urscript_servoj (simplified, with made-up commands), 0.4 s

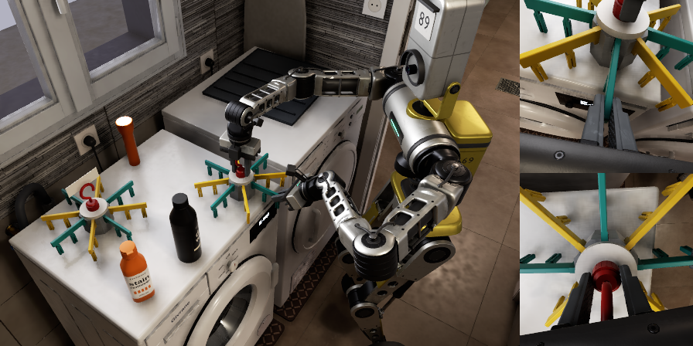R joints 89 7 -79 58 -96 99 168, 543 -28 1016, 0 1 -100, -89 46 0, 32. L joints 91 45 -108 130 31 -52 -106, 437 49 973, 62 -44 -65, -58 -81 0, 7. Torso joints 428. Base. Camera 544 935 1915, -4 -72 -69, -100 6 0
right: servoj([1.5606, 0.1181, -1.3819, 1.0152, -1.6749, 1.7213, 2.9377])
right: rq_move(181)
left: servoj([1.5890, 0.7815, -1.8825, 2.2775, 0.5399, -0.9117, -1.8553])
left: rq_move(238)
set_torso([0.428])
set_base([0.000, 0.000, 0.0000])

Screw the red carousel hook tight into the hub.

right: servoj([1.5602, 0.1243, -1.3828, 1.0308, -1.6796, 1.7165, 2.9464])
right: rq_move(118)
left: servoj([1.5894, 0.7819, -1.8827, 2.2781, 0.5411, -0.9109, -1.8564])
left: rq_move(241)
set_base([0.000, 0.000, 0.0001])
